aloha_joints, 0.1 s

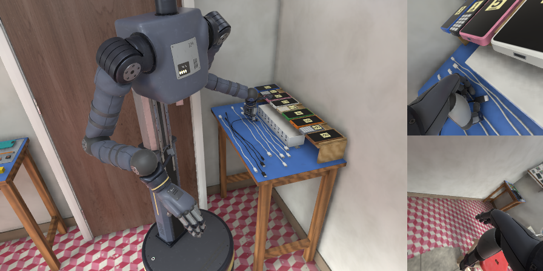R joints -28 13 17 131 29 -70 -14, 340 -300 179, 0 0 -100, 99 17 0, 96, tips 15 -12 123, 21 106 124, 4 106 125, -13 107 122, -28 104 102. L joints -38 15 41 87 4 -63 96, 56 605 0, 13 -7 -99, 57 -81 13, 10, tips 18 -29 106, 18 -65 108, 7 -43 74, -10 -40 66, -21 -40 59. Torso joints 897. Base. Camera 752 -673 830, -55 64 -54, 78 62 -5
[-0.666, 0.255, 0.709, 1.512, 0.073, -1.100, 1.678, 0.11, 0.018, -0.029, 0.106, 0.018, -0.065, 0.108, 0.007, -0.043, 0.074, -0.010, -0.040, 0.066, -0.021, -0.040, 0.059, -0.482, 0.230, 0.297, 2.293, 0.498, -1.230, -0.243, 1.00, 0.015, -0.012, 0.123, 0.021, 0.106, 0.124, 0.004, 0.106, 0.125, -0.013, 0.107, 0.122, -0.028, 0.104, 0.102, 0.897, 0.000, 0.000, 0.000]

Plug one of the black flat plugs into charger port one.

[-0.672, 0.231, 0.671, 1.572, -0.081, -1.159, 1.724, 0.11, 0.018, -0.028, 0.107, 0.018, -0.065, 0.108, 0.007, -0.044, 0.073, -0.010, -0.041, 0.065, -0.021, -0.039, 0.060, -0.483, 0.230, 0.297, 2.292, 0.500, -1.230, -0.244, 1.00, 0.015, -0.012, 0.123, 0.021, 0.106, 0.124, 0.004, 0.106, 0.125, -0.013, 0.107, 0.122, -0.028, 0.104, 0.102, 0.897, 0.000, 0.000, 0.000]
